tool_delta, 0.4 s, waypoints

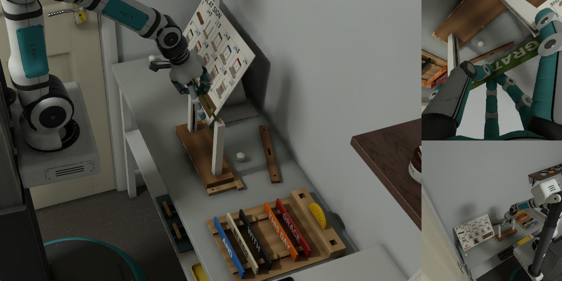R 12 1077 1349, 38 91 19, 85 -42 33, 4, tips 0 -10 146, 90 -29 145, 6 8 146, -6 8 146, -89 -29 145. Base. Camera 1360, 3 69 73, 100 -4 0

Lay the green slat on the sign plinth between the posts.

R498506511499498498496t500514491i500500500m491488491r508491493l500500500 B500500500
